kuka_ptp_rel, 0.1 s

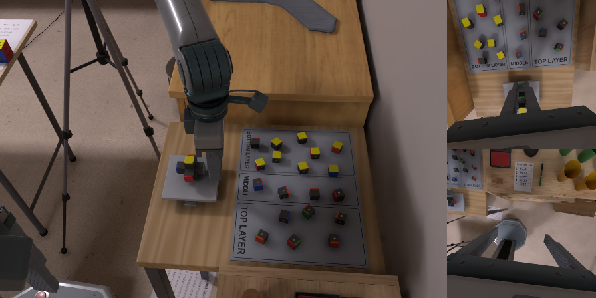R joints 100 36 -78 131 -72 98 -83, 422 -131 1196, 0 0 -100, 0 -100 0, 128. L joints 74 56 -94 116 -106 78 -110, 513 302 920, 0 -1 -100, 15 -99 1, 17. Torso joints 814. Base. Camera 648 -196 1603, -14 62 -77, 98 17 -5

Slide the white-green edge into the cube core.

L: GRIP(9.3)
